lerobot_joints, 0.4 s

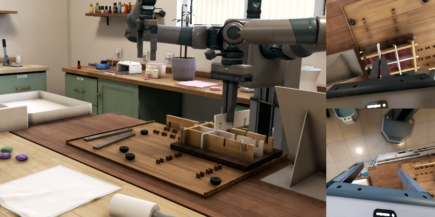R joints 91 46 -60 123 -71 115 -98, 467 -231 274, 0 0 -100, 0 100 0, 128. L joints 116 72 -115 111 -83 87 50, 511 463 145, 1 1 -100, 22 -98 0, 5. Torso joints 704. Base. Camera 1249 1432 425, -46 -87 -21, -89 46 3
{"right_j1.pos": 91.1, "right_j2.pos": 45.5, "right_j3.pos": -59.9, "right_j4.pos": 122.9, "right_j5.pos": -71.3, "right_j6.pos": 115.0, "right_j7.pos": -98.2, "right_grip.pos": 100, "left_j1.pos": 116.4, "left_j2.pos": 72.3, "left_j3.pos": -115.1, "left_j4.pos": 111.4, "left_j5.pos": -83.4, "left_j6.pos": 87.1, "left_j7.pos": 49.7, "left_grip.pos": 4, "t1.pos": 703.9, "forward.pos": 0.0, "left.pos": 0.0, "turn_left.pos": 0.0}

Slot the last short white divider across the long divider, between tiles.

{"right_j1.pos": 91.1, "right_j2.pos": 45.5, "right_j3.pos": -59.9, "right_j4.pos": 122.9, "right_j5.pos": -71.4, "right_j6.pos": 115.1, "right_j7.pos": -98.3, "right_grip.pos": 100, "left_j1.pos": 115.1, "left_j2.pos": 75.1, "left_j3.pos": -115.5, "left_j4.pos": 117.2, "left_j5.pos": -84.8, "left_j6.pos": 86.1, "left_j7.pos": 60.0, "left_grip.pos": 0, "t1.pos": 704.0, "forward.pos": 0.0, "left.pos": 0.0, "turn_left.pos": 0.0}
